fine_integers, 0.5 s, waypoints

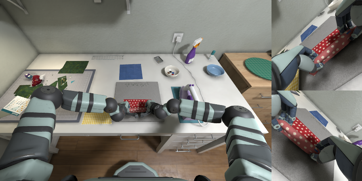R 491 -74 147, 4 19 -98, 100 5 5, 6, tips 13 28 103, 18 47 105, 3 46 105, -10 45 102. L 482 47 147, 6 -19 -98, -100 -5 -5, 6, tips 13 -28 104, 18 -47 105, 4 -47 105, -11 -47 102. Base. Head 0 52. Camera 130 0 815, 61 0 -79, 0 -100 0
49121,-7414,14724,-20843,-22034,-2547,555,1348,2846,10319,1789,4706,10520,312,4615,10465,-1042,4458,10207,48246,4741,14709,21939,-20918,2672,628,1327,-2815,10395,1794,-4723,10464,372,-4682,10462,-1054,-4667,10171,0,0,0,9,9073

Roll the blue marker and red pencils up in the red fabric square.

49058,-7441,14517,-20860,-22012,-2532,0,1454,4114,9921,1712,3774,10187,370,4170,10253,-1008,4230,10120,48217,4762,14624,21943,-20911,2661,0,1427,-4366,9847,1692,-3978,10213,369,-4083,10266,-1059,-4450,10088,-5,2,-1,3,9073
